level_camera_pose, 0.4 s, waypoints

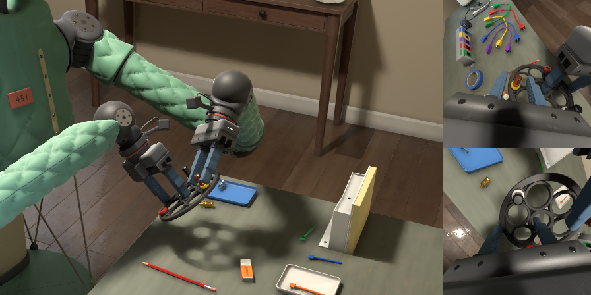R -67 809 1290, 62 77 -12, 60 -57 -56, 65. L -12 727 1230, -30 66 -69, -50 51 70, 40. Camera 902, 2 47 88, 100 -4 0
R483702573562577488560443444065 L497682558470566431450551570040

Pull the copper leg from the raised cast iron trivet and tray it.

R483702573563577487559442444055 L497682558470566431450551570004
